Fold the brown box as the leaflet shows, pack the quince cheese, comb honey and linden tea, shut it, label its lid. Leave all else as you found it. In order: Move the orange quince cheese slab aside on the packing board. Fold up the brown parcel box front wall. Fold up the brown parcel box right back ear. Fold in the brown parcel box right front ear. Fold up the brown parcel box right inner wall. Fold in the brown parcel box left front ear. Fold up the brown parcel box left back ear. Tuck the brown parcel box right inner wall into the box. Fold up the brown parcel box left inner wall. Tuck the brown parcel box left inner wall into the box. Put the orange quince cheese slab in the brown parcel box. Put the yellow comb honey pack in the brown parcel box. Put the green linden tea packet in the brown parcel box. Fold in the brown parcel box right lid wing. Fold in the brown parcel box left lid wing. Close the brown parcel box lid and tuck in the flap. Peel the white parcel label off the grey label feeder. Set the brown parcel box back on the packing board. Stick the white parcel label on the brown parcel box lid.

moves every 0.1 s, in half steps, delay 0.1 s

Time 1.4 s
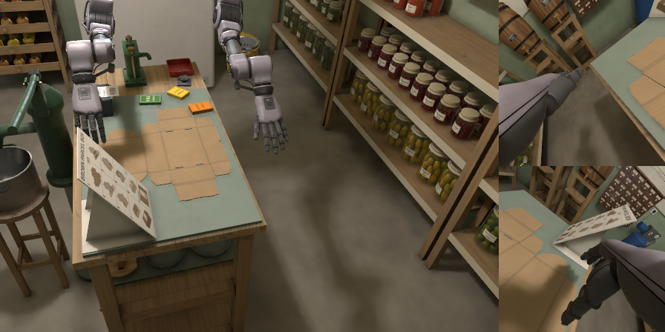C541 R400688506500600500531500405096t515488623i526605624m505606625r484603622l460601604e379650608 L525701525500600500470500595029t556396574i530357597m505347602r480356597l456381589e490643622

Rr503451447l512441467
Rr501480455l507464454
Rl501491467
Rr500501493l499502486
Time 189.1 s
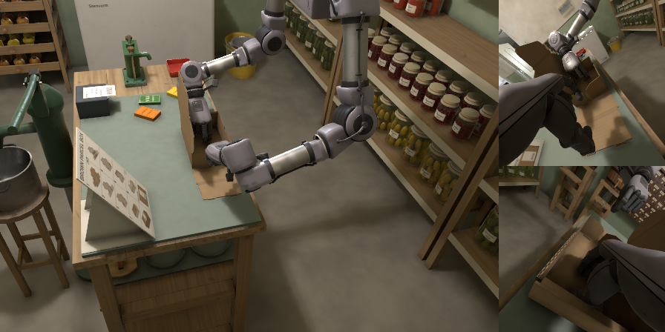C541 R476721549502600502532501405032t513523624i523571625m505570625r489541566l473538559e530653608 L496703485492598519540520411033t515487611i524421613m505457574r489460566l473462559e580645473

R506520506t500497500i500504501m500507503
L504520496494502497500
Rt501497500 L507556487486506494500
Ri500505501 L509574486483506494500
L507570490489504497500
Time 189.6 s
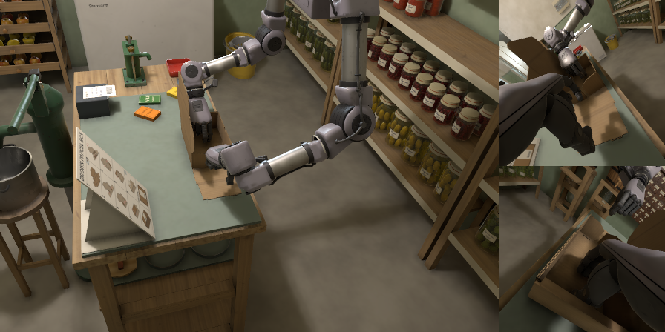C541 R476721549502600502532501405033t514522624i523570625m505570625r489541566l473538559e530653608 L497708483494599514538515409033t515487611i524421613m505457574r489460566l473462559e579646474

L503560494494502497500
Rt501498501m500508504 L503554497
Rt502499501 L503540500
L501520504
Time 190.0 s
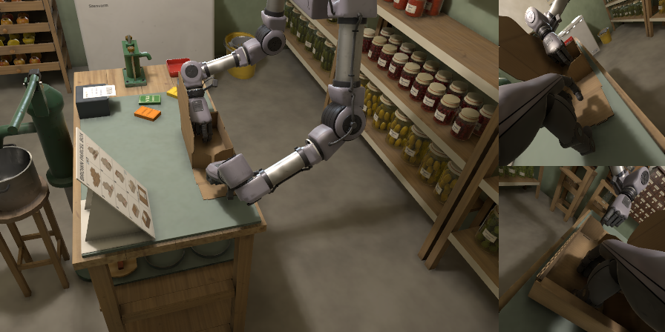C541 R476720549502600501532501405033t514522624i523571625m505570625r489541566l473538559e530653608 L498722482497600509537510408033t515487611i524421613m505457574r489460566l473462559e574648477

Ri500505501 L500506508
L497504517
Rt502498500m500509503 L497502520
L497502523
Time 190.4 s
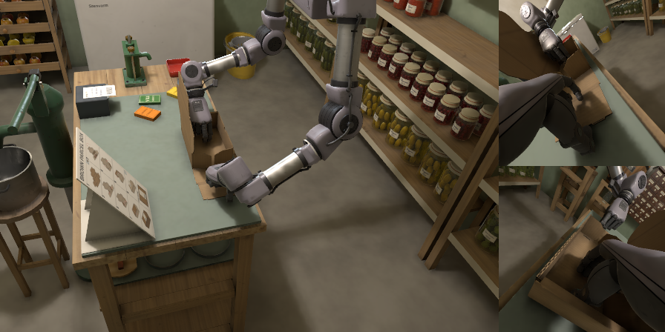C541 R476720549502600502533501405033t514522625i523571625m505570625r489541566l473538559e530653608 L497724483497600509537509408033t515486611i524421613m505457574r489460566l473462559e572649478

Rt503499500 L498502518
L500504517
Ri501506501m500510503 L500500514t500497499
Rm500511503 L501492513t500496499
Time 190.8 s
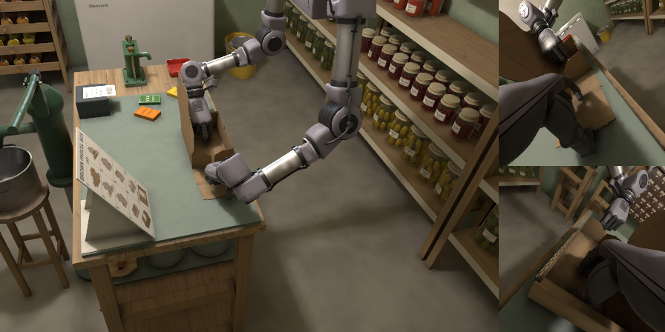C541 R476720549502600502533501405033t515521625i523570625m505569625r489541566l473538559e530653608 L496724485497600508537508407036t515490612i524421613m505457574r489460566l473462559e573649480

Rt502501500m500511504 L500478514
Ri501507502 L498460518t501494498
Rt501501500m500511504 L495452527t501493497
Ri501507501m500512504 L494454534
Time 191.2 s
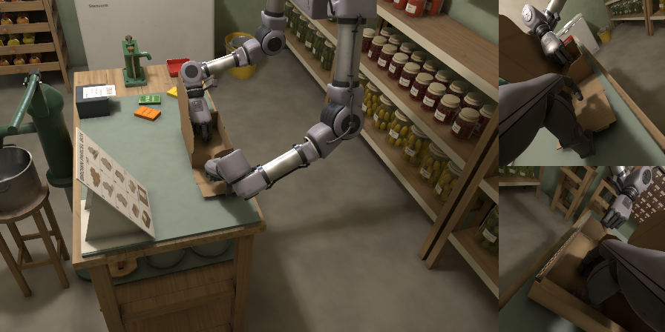C541 R476720549502600502533501405033t516521625i523570625m505570625r489541566l473538559e530653608 L496719486497600508537508407037t514491613i524421613m505457574r489460566l473462559e574649479

Rt500501500 L492460544t502492496
Rt499501500i501508501 L489468552t502491496
Rm500513504 L491480548
Rt499502499i501508501m500514503 L497496531
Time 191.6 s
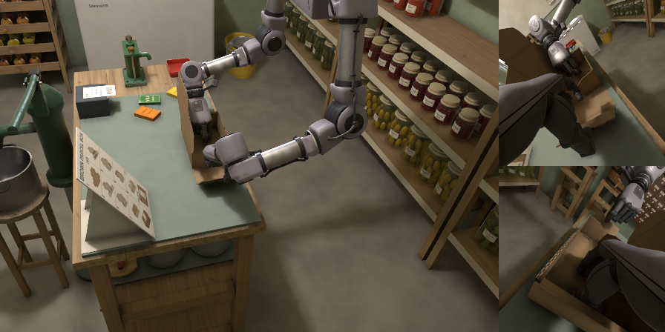C541 R476720549502600502532501405033t517522625i523570625m505569625r489541566l473538559e530653608 L494710492497600507537508407033t515486610i524421613m505457574r489460566l473462559e576649481

hold
Rt499500500
Rm500512504 Lt501500503
Lt501501503
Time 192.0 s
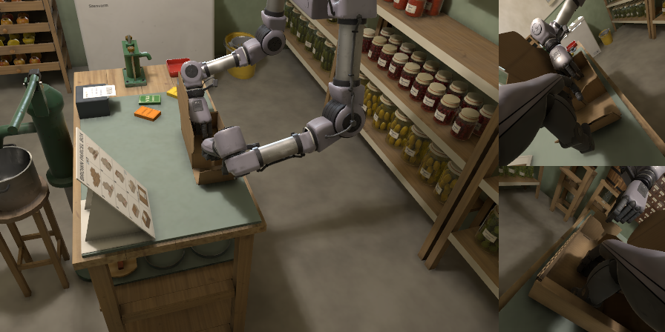C541 R476721549502600501532501405032t516524624i523571625m505571625r489541566l473538559e530653608 L493709495497600508537509407029t516483608i524421613m505457574r489460566l473462559e576650483

Rt499498500 L507498493506500503500
L513482476514500506500t501501503
L516484462520498506500t500500503
L516506454517498506500t499502501
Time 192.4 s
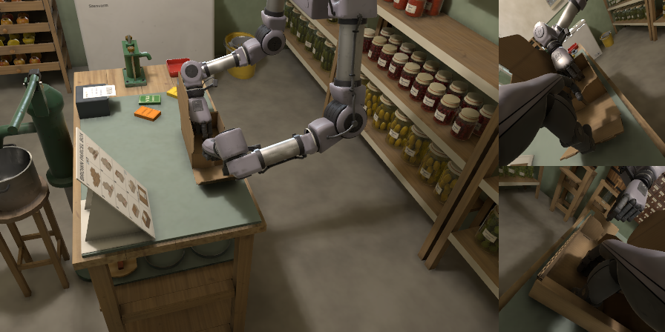C541 R476720549502600501532501405032t515524624i523572625m505571625r489541566l473538559e530654608 L494707494495599513536513408031t516485610i524421613m505457574r489460566l473462559e577649481

Rt499498500i501506501 L516530456514500506500
Rt499497500 L515538458511500506500
L512548463508500503500
Ri500505501 L509568475
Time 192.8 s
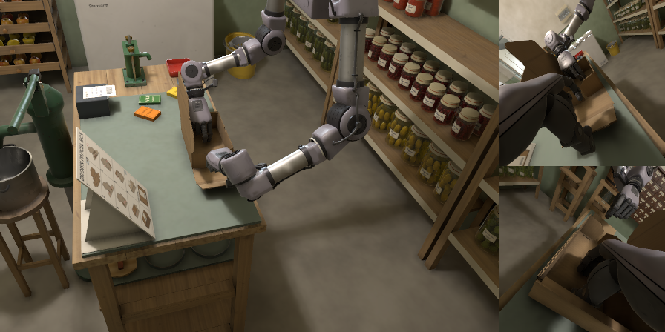C541 R476721549502600501532501405033t515524624i523572625m505571625r489541566l473538559e530653608 L497711485491597524536525410033t516486612i524421613m505457574r489460566l473462559e577647475

L503562500500504500500
L498532527497508500500
L494500540497510500500
Rt500497501 L494482537
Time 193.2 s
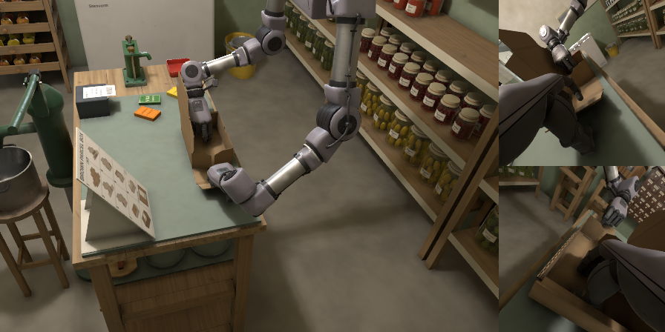C541 R476721549502600501532501405033t515523624i523571625m505571625r489541566l473538559e530653608 L497722484491596526533527410033t515487612i524421613m505457574r489460566l473462559e571648476

L495466527
L497450520
L495434524
L490420538
